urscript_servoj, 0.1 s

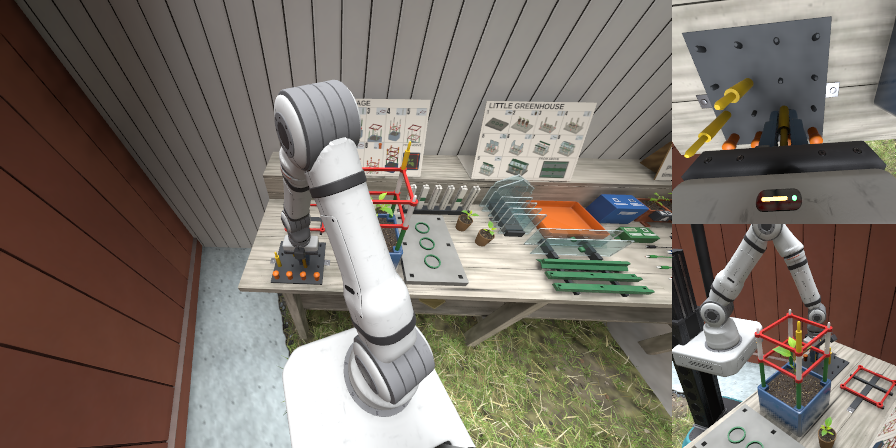R joints -14 31 127 0 22 35, 455 97 44, -1 -1 -100, -35 -94 1, 14. Torso joints 465. Base. Head -18 48. Camera -1 126 735, 64 -21 -74, -31 -95 0
servoj([-0.2431, 0.5431, 2.2251, -0.0069, 0.3857, 0.6051])
rq_move(223)
set_torso([0.465])
set_base([0.000, 0.000, 0.0000])
set_head([-0.3130, 0.8366])

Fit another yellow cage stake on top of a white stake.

servoj([-0.2432, 0.4996, 2.2250, -0.0065, 0.4291, 0.6046])
rq_move(255)
set_head([-0.3106, 0.8374])
